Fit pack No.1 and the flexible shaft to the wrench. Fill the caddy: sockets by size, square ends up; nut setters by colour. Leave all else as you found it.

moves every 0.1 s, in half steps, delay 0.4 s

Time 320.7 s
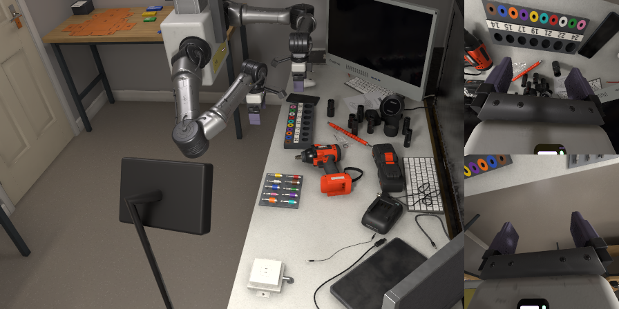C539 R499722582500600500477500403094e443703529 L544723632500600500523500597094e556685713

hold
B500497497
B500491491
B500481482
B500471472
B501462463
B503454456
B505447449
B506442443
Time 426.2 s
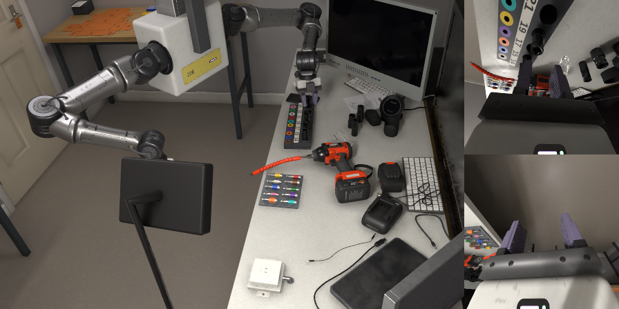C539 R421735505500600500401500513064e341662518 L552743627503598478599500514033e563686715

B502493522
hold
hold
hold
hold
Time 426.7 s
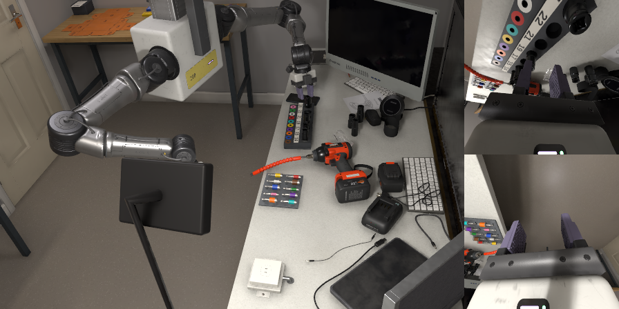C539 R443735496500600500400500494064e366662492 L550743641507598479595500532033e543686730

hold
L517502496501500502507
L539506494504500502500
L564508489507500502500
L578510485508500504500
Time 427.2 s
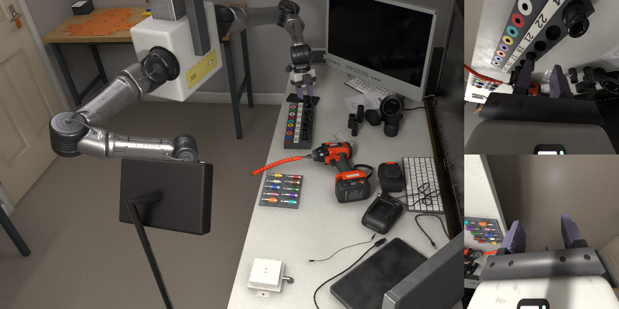C539 R444735496500600500400500493064e367662491 L550743641507598480595500533033e541686731

L590512483510500502500
L592514483510500502500
L592512483510500502500
L594512482510500502500
L595512483510500502500
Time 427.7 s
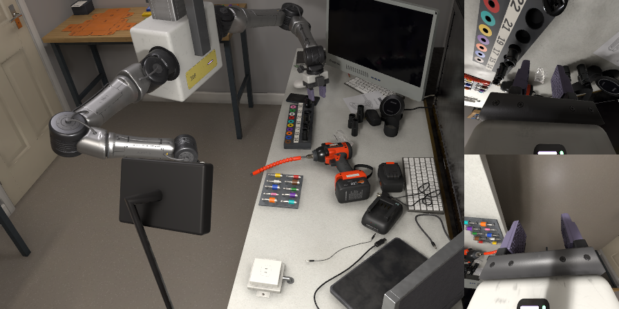C539 R444735496500600500400500493064e367662491 L565745638505599485595501533040e544688726

L595512483510500502500e528500430
L588512484510500502500
L581510485508500501500
L561508489506500501500
L542506491506500501500
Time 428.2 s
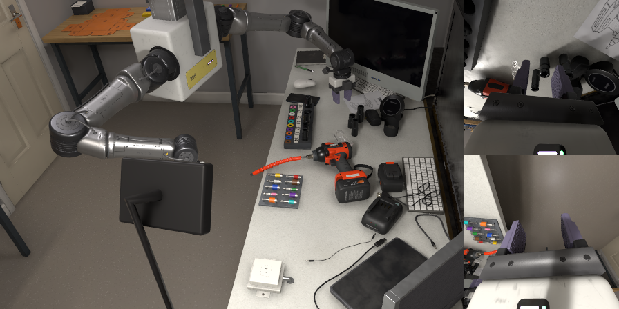C539 R444735496500600500400500493064e367662491 L590749634501600494595501533040e551691711

L522504498
hold
L501500502
L500500500
L500502500
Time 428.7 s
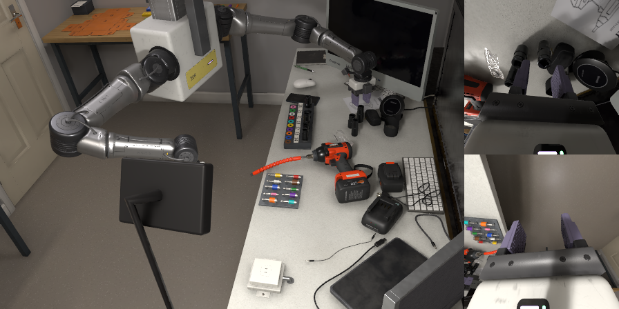C539 R444735496500600500400500493064e367662491 L606751631499600500595501532040e556691694

L500516503
L499530508499498498500
L499540506
L500542503500500500500
L499534498
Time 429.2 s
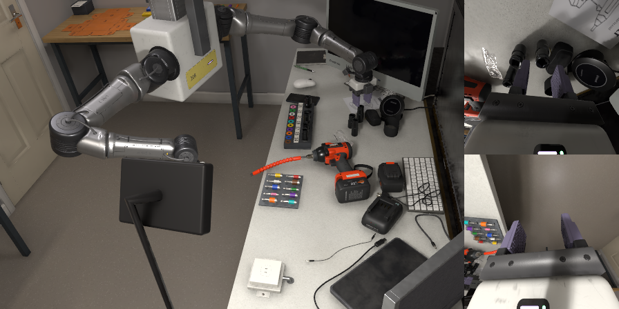C539 R444735496500600500400500493064e367662491 L607751631500600500595500532040e556691694

L500524500
L500514500
hold
hold
L500498500500500500470
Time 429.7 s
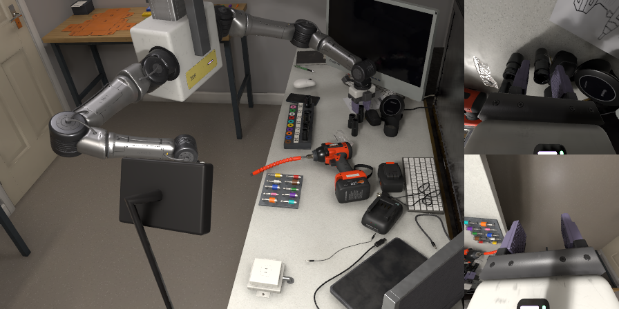C539 R444735496500600500400500493064e367662491 L607761632500600500594500533040e555695693

L500500500
hold
hold
hold
hold
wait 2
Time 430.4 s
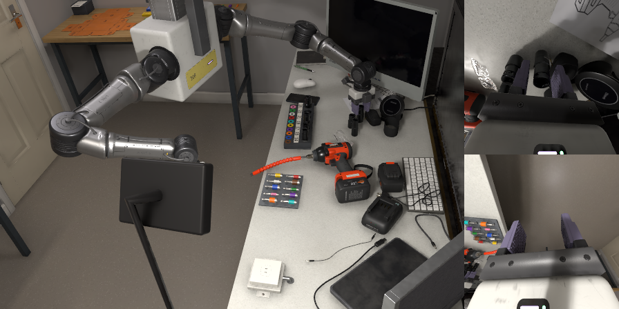C539 R444735496500600500400500493064e367662491 L607762632500600500594500533040e555696692

hold
hold
hold
hold
L498478501
L490456500500502500500
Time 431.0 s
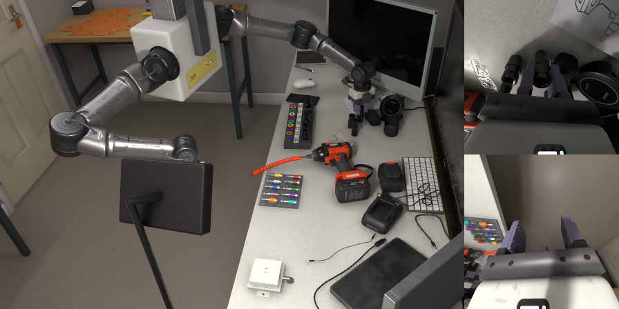C539 R444735496500600500400500493064e367662491 L607762632500600500594500533025e555696692

L468448503500510500500e501470538
L440458506500518500500
L413474507500524500500
L395488509500528500500
L390496508501530502500
L389498507500530503500
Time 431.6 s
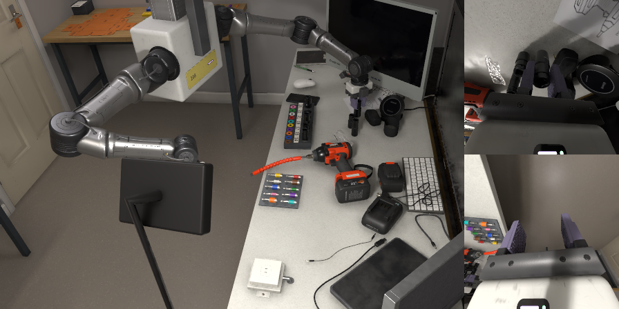C539 R444735496500600500400500493064e367662491 L602754632501600500596500528025e555693696

L389498507498530501500
L390496508500530500500
L397496507501528502500e491496523
L411498506501524502500e494496515
L440506503500516500500
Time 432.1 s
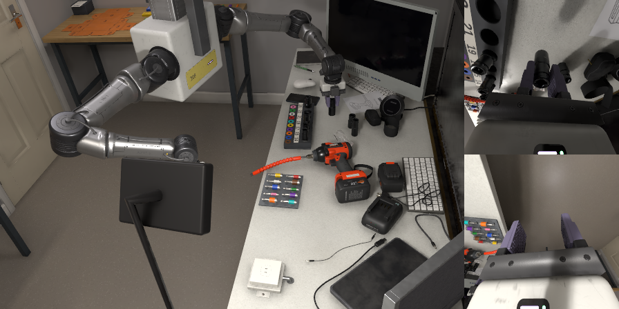C539 R444735496500600500400500493064e367662491 L574751634501600499600499503025e551691710

L466512502500508503500
L486508501
L498504501500500500500
L501500502
hold
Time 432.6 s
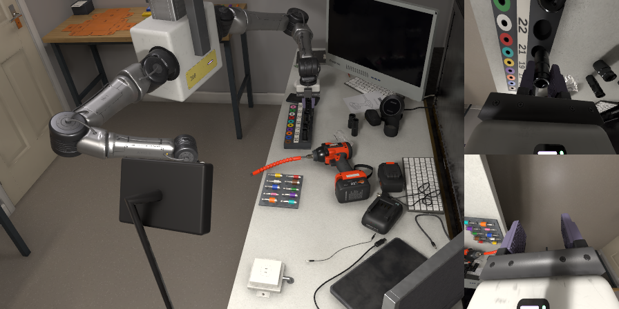C539 R444735496500600500400500493064e367662491 L552752636501600500598499482025e549691716

L500500500
L502504499
L500508500
L500510500
L500510500
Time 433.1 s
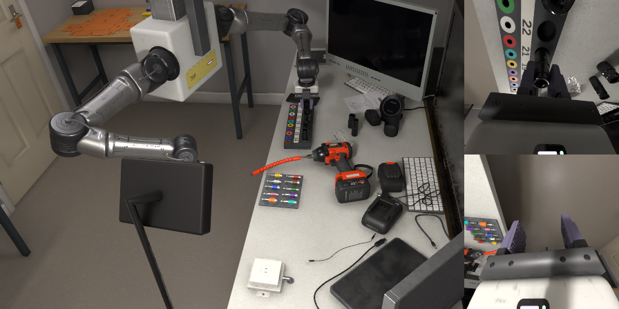C539 R444735496500600500400500493064e367662491 L551753636500600500598500482025e548692716

L499512498500502500500
L500510500
L500510500
L500510500
L500510500
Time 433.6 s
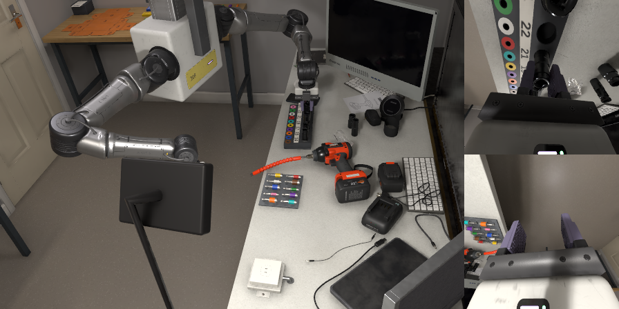C539 R444735496500600500400500493064e367662491 L551755636500600500598500482025e548693716

L500510500
L500510500
L500510500
L502506499
L502504499500500500511
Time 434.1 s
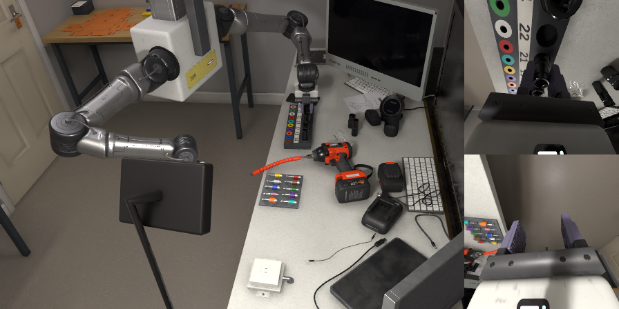C539 R444735496500600500400500493064e367662491 L551758636500600500598500481025e548694716

L500502500
hold
L500500500
hold
hold
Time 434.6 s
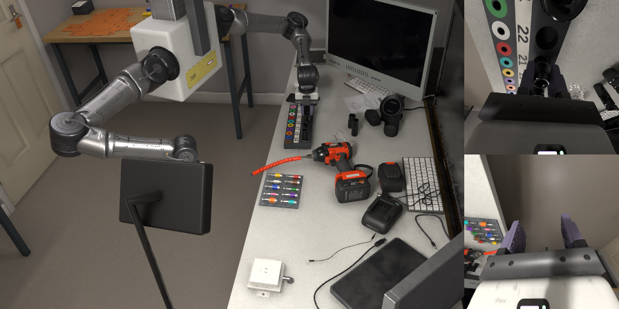C539 R444735496500600500400500493064e367662491 L551761636500600500598500481025e548695715

L500478500
L505456496
L523442486
L541446474
L566464458
L583486447
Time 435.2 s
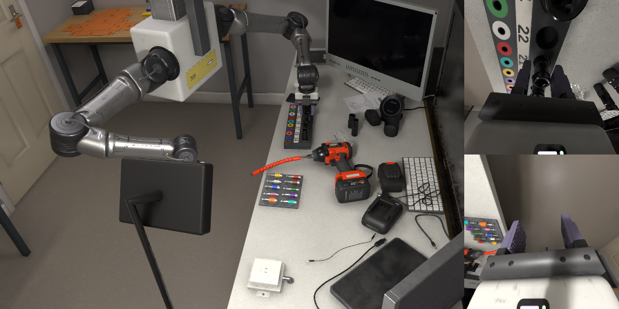C539 R444735496500600500400500493064e367662491 L551759636500600500598500481036e548695716

L591496443e525498433
L592500442e524496426
L594500441
L592500442
L585500445
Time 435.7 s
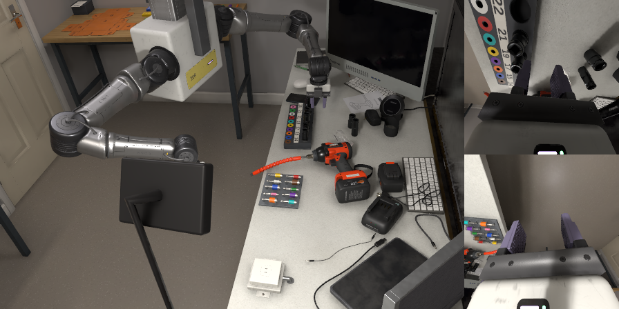C539 R444735496500600500400500493064e367662491 L564748628500600500598500481036e552691708

L575502453
L554510468
L530516483
L512514495
hold
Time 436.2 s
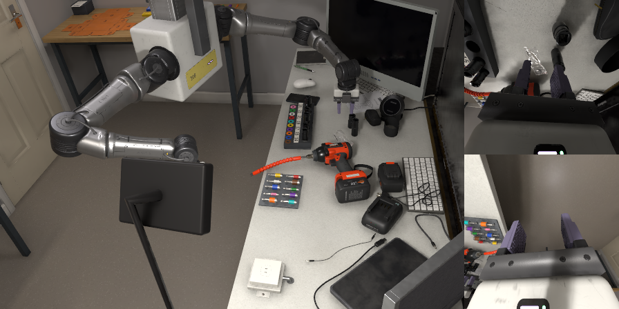C539 R444735496500600500400500493064e367662491 L589748612499600500598501481036e557691687

hold
L500500500
L500504500
L500516500
L498532501
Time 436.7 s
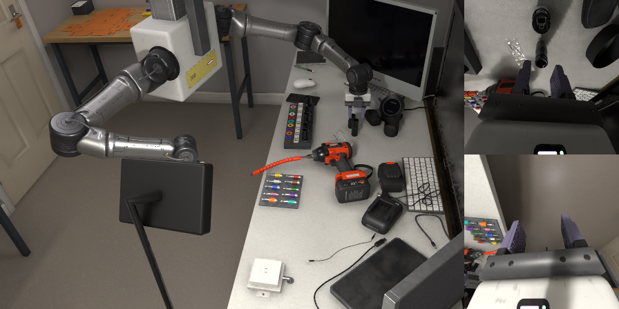C539 R444735496500600500400500493064e367662491 L596750607500600500598500481036e558692678

L498542504
L498544504
L500534500
L500524500
L500512500
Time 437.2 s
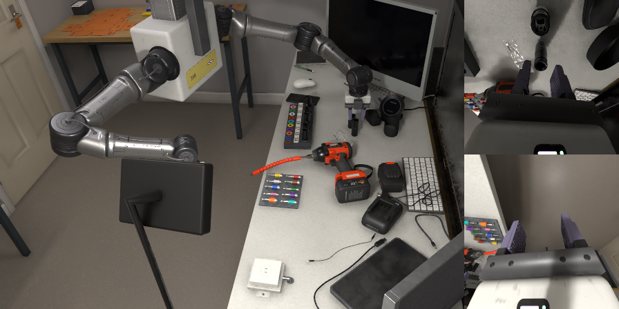C539 R444735496500600500400500493064e367662491 L596754608500600500598500481036e557694678

hold
hold
L500500500500500500473
hold
L500502500
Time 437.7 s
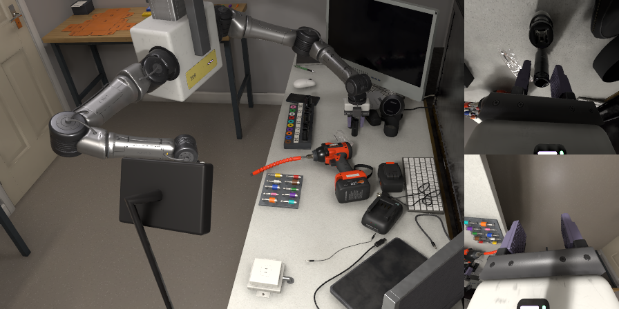C539 R444735496500600500400500493064e367662491 L596762608500600500598500481036e556697677

hold
hold
hold
hold
hold
hold
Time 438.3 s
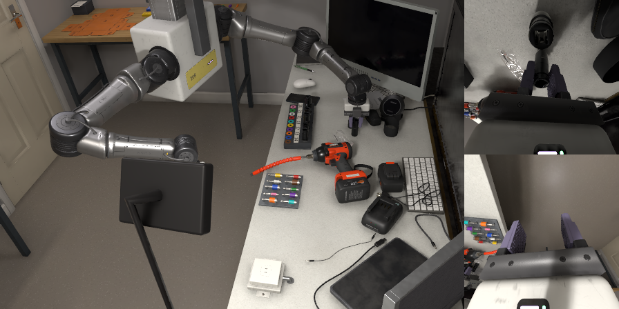C539 R444735496500600500400500493064e367662491 L596762608500600500598500481024e556697677

hold
L497480500e507484505
L491464502
L473462505
L447472508
L419482512
L406486515
L402488516
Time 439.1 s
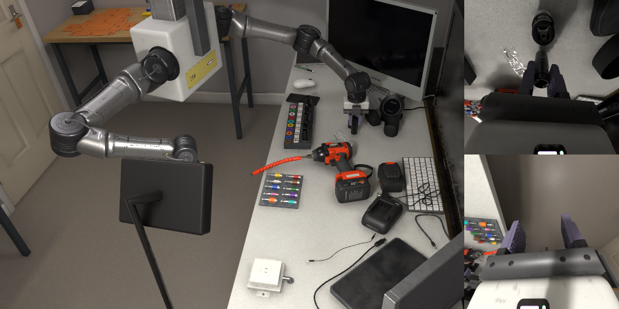C539 R444735496500600500400500493064e367662491 L595758608500600500598500481024e557695678

L401490515
L399490513e494500531
L401490515
L413490515
L428494510
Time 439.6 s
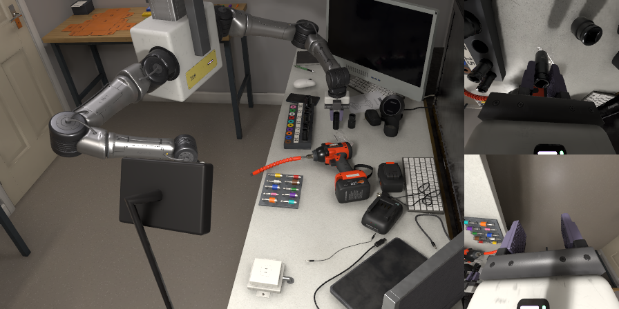C539 R444735496500600500400500493064e367662491 L575753611501600500598499481024e556695690

L453502505
L474510503
L491508502
hold
L500500500
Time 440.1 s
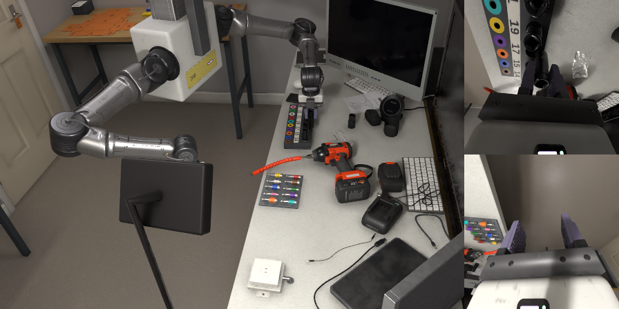C539 R444735496500600500400500493064e367662491 L551751615500600500598500481024e554696696

hold
hold
L500504500
L500508500
L500510500
L502510499
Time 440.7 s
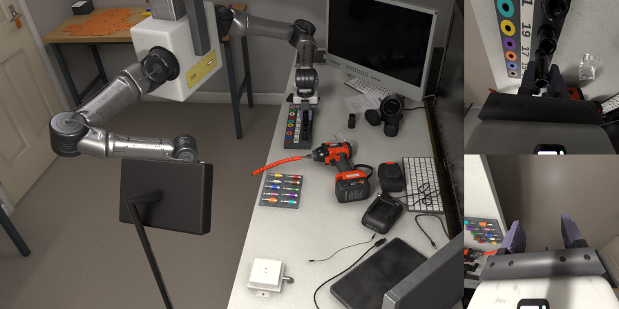C539 R444735496500600500400500493064e367662491 L547752616500600500598500481024e554697697

L502512499
L500512500
L500510500
L500510500
L500510500
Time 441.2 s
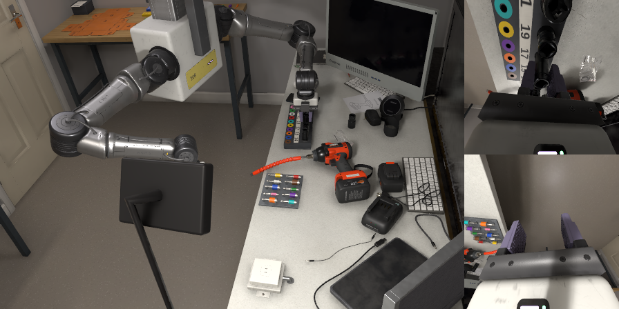C539 R444735496500600500400500493064e367662491 L547755616500600500598500481024e553698697

L500510500
L500510500
L502510499
L502508499
L500504500500500500511
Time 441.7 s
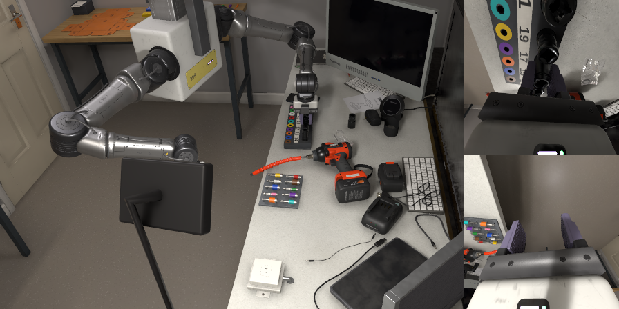C539 R444735496500600500400500493064e367662491 L547758616500600500598500481024e553700696

L500502500
hold
hold
hold
hold
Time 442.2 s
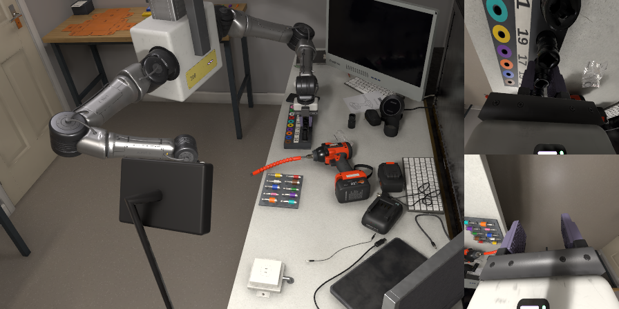C539 R444735496500600500400500493064e367662491 L547760616500600500598500481024e552701696

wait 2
L500478500
L506456501500500500507
L525442502
L549444506
L577462512
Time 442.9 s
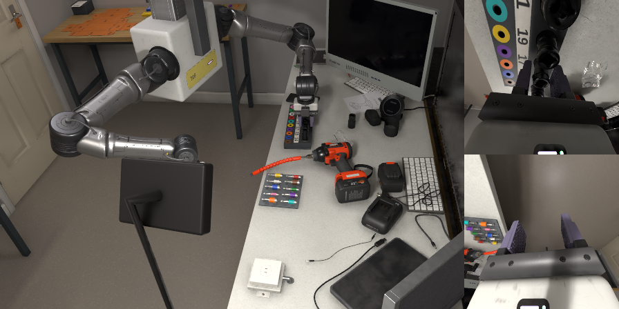C539 R444735496500600500400500493064e367662491 L547760616500600500598500481035e552701696

L598484515e508472506
L608496514
L608498514
L608500514
L604502515
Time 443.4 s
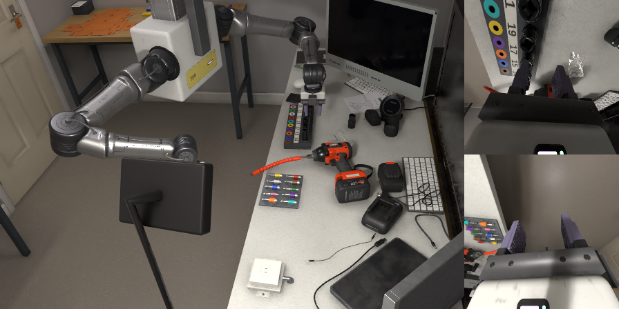C539 R444735496500600500400500493064e367662491 L557748617500600500598500481042e554694698

L591510513
L570522509
L541532505
L514536501
L503524500
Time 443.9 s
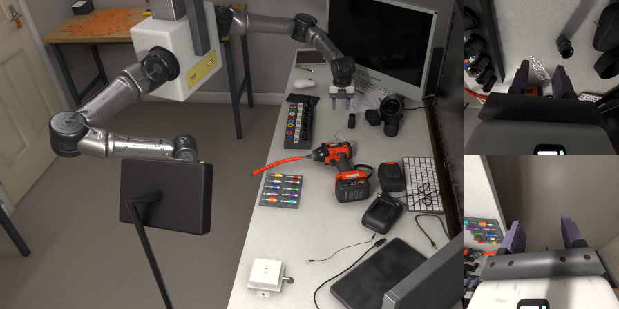C539 R444735496500600500400500493064e367662491 L586748621499600500598501481042e556690696

L500510500
hold
hold
L500516500
L500532500
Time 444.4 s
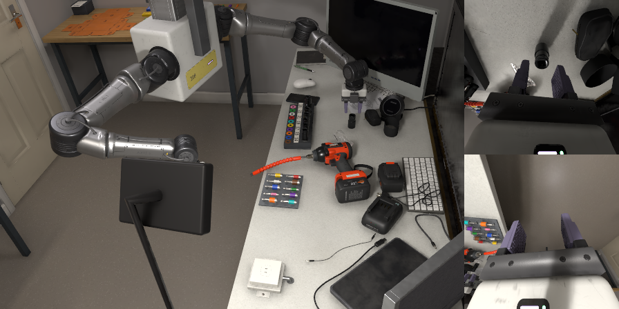C539 R444735496500600500400500493064e367662491 L596754622500600500598500481042e556693692

L498542501
L498542501e498512491
L498534501
L500522500
L500512500
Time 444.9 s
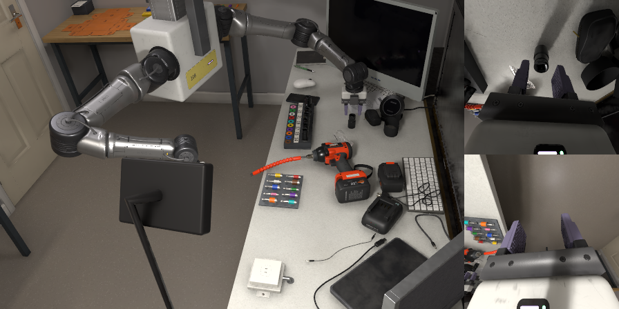C539 R444735496500600500400500493064e367662491 L596758622500600500598500481042e556694691

hold
hold
L502500499500500500470
hold
hold
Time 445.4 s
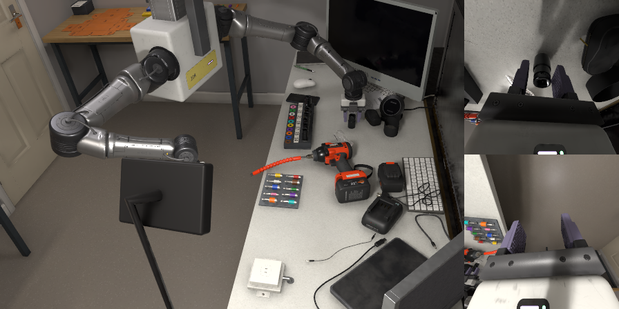C539 R444735496500600500400500493064e367662491 L596766623500600500598500481042e555697690

hold
hold
hold
hold
hold
L498480501
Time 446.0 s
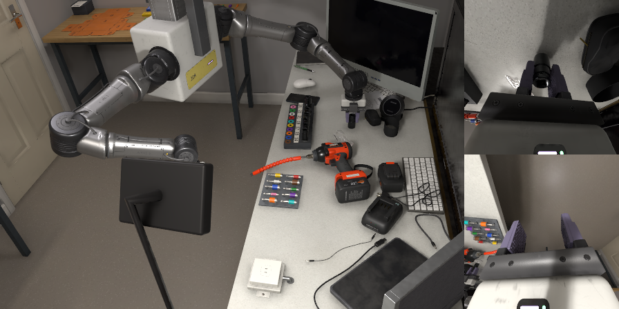C539 R444735496500600500400500493064e367662491 L596766622500600500598500481027e555697689

L495458504
L486436509
L471428519
L446440529
L425462541
L413484549
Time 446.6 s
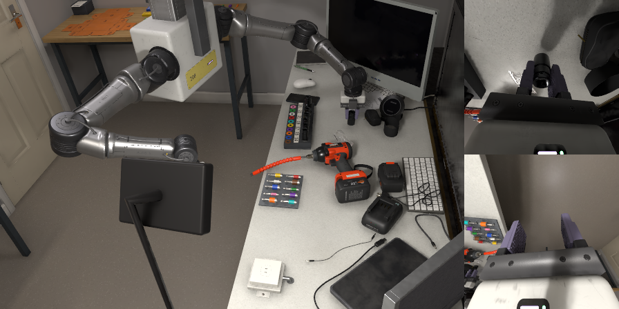C539 R444735496500600500400500493064e367662491 L595760623500600500598500481026e555695691

L412496550e478488570
L412500550e475488567
L412500550e473490564
L415502547e473492556
L425506541
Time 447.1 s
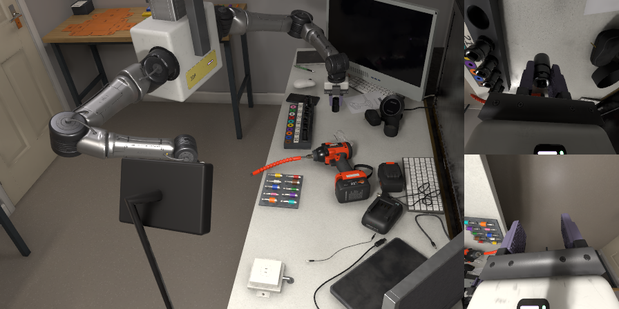C539 R444735496500600500400500493064e367662491 L578749633501600500598499481026e553690707

L445516530
L466526518
L485530510
L494528502
L498518501
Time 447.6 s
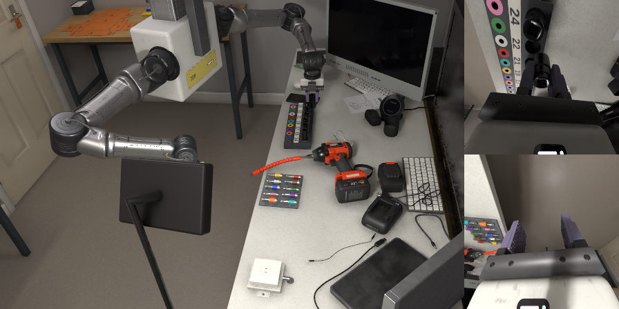C539 R444735496500600500400500493064e367662491 L556750645500600500598500481026e546687723

hold
hold
hold
hold
hold
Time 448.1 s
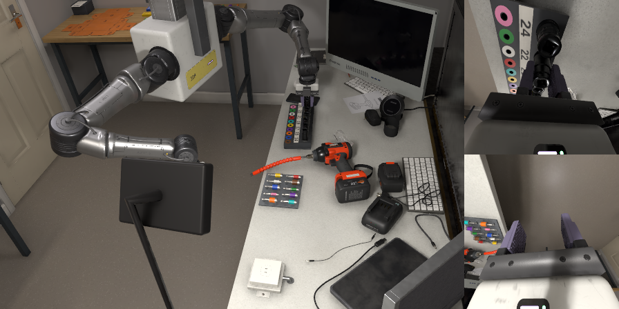C539 R444735496500600500400500493064e367662491 L553756646500600500598500481026e544690725

L500504500
L502508499
L500510500
L500510500
L500512500
L500512500
L500510500
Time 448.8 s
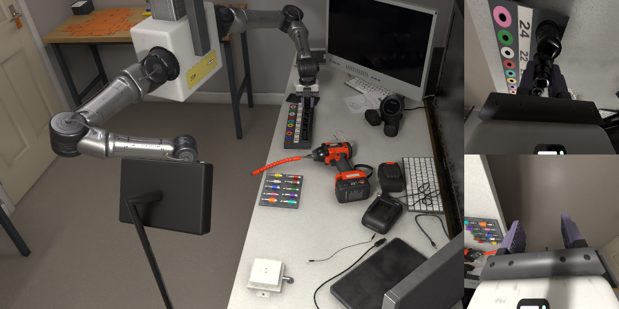C539 R444735496500600500400500493064e367662491 L553758646500600500598500481026e544690725

L500510500
L500510500
L502510499
L502510499
L500510500
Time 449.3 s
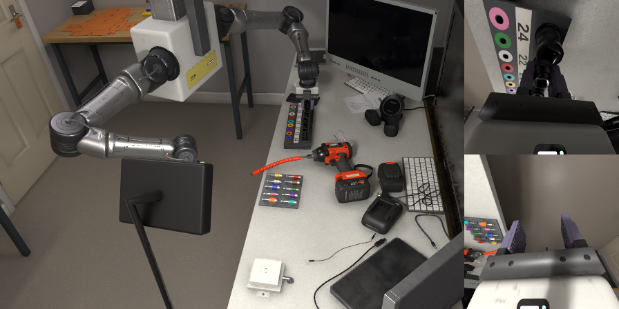C539 R444735496500600500400500493064e367662491 L553761647500600500598500481026e544692725

L500508500
L500506500500500500511
hold
hold
hold
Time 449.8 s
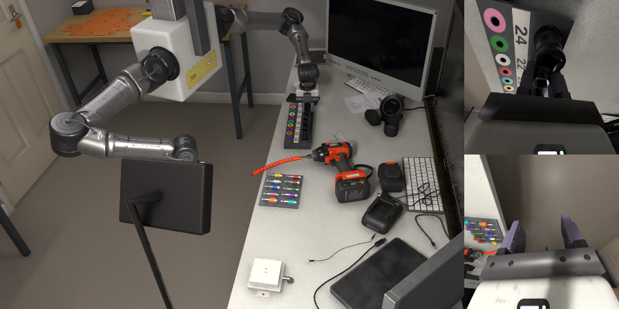C539 R444735496500600500400500493064e367662491 L553764647500600500598500481026e544693724

hold
hold
hold
hold
R518508509505490503460 L500482500
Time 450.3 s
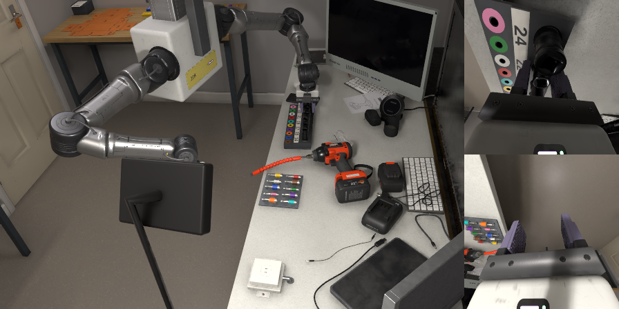C539 R444735496500600500400500493064e367662491 L553764646500600500598500481037e544693724

R535514518509480508460 L500460503500500500526
R551520528513474510460 L497436515
R555524529515470511500 L493424532
R554526531514468514500 L483434555
R555524529514468514460 L477452576
R555524529516470513468 L473468590
R555524529516470513500 L473478593
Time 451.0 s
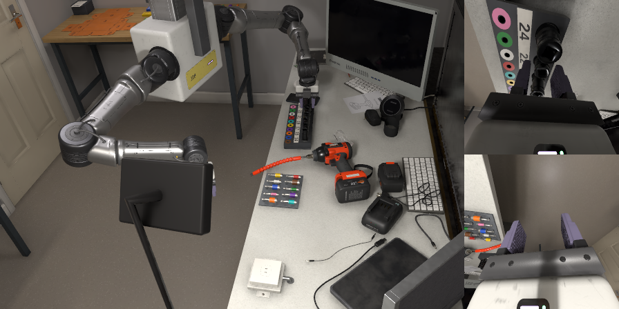C539 R450738499495600506402496481064e374672488 L553756648500600500598500481037e543690726

R554524528514470514500 L473482593
R554524528514468514500 L471482594
R554522528516468513500 L473482595
R554522528515468511500e586526509 L473480595
R556524527515470511500e589508507 L471480594
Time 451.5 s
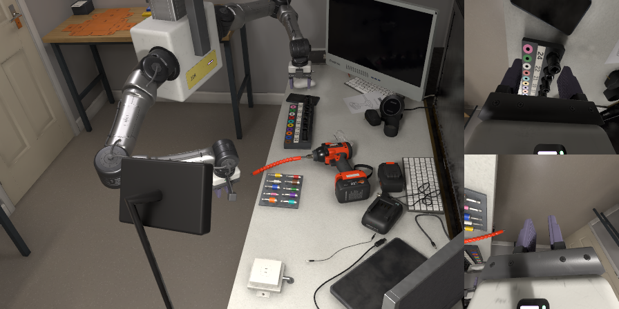C539 R465745507479596517412489453024e395692486 L547744668500600500598500481063e531677745

R557522525516470513500e593496509 L473482593e405440539
R556522527516470513500e593492512 L473484587
R556522527515468511500e594490516 L477484582
R553524526515468511500e595488520 L480488563
R554522525514468514500e597484526 L487492544
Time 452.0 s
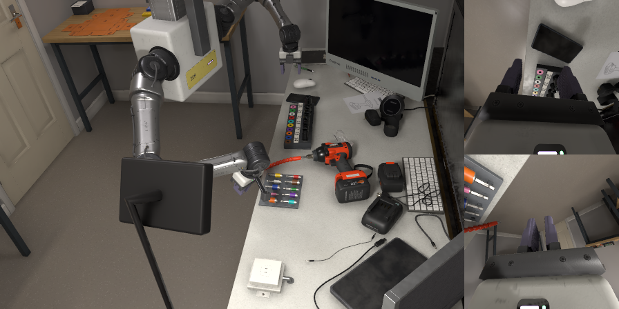C539 R480751515462590521432488428015e418702488 L540739693500600500598500481063e508660761

R556522524514470514500e598482533 L494496521
R556520524515470511500e593482540
R546518521512474508500e579484539
R535514518509480508500e562488534 L500500500
R519508507505490503500e534494519
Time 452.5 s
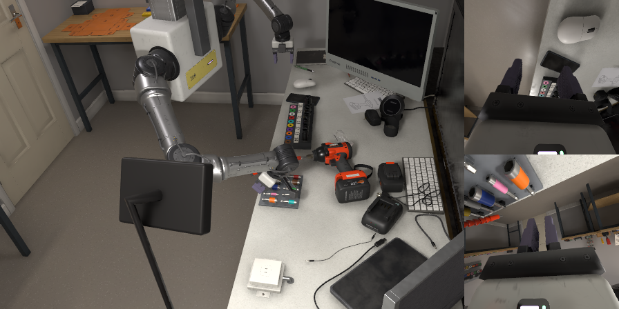C539 R495757522445581520457493410015e443699493 L534735712500600500598500481063e489648767

R507502502503496500500
hold
hold
R500512500
R500524500
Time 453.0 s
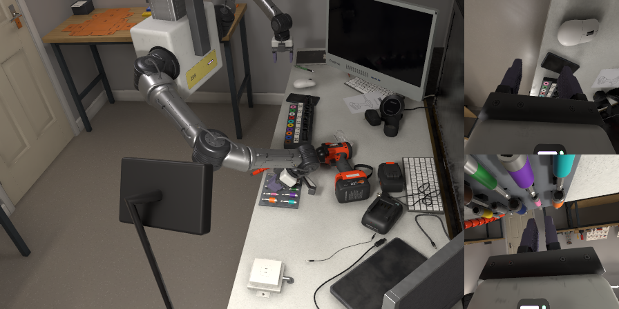C539 R506761527435574516476500403015e462696502 L534735713500600500598500481063e488648767

R501528502
R501526502
R500522500
R500516500
R500510500
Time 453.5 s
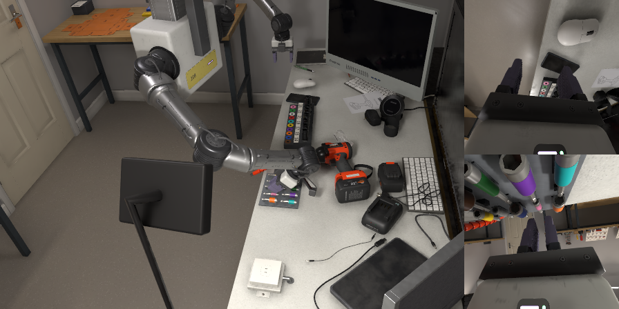C539 R506764527435574516477501403015e463697503 L534735713500600500598500481063e488648767

hold
hold
R500500500498500501485
hold
hold
